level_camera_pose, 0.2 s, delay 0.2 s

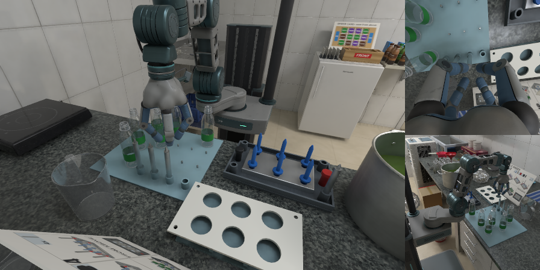R -89 296 453, 1 100 0, 24 0 -97, 30, tips 0 -24 157, 24 0 157, 0 24 158, -24 0 157. Base. Camera 484, 1 55 84, 100 -1 0
R478574363501600500524500403030t500500500i500500500m500500500r500500500 B500500500

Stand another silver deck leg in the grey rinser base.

R475580364500600500524500403030
